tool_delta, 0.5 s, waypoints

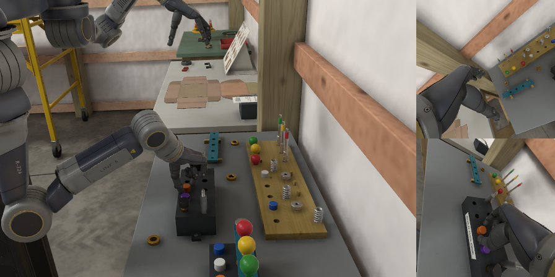R -76 524 825, 2 100 1, 61 -2 79, 17, tips 15 24 124, 15 68 125, 7 44 68, -10 41 60, -21 39 55. L -71 227 1203, 0 100 0, -100 0 1, 96, tips 15 12 123, 21 -106 124, 4 -106 125, -13 -107 122, -28 -104 102. Base. Camera 598, -2 43 90, 100 4 0

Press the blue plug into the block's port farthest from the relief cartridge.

R452526473501501496502t500500500i500502500m500500504r500500505l500501504 L500500500500500500500
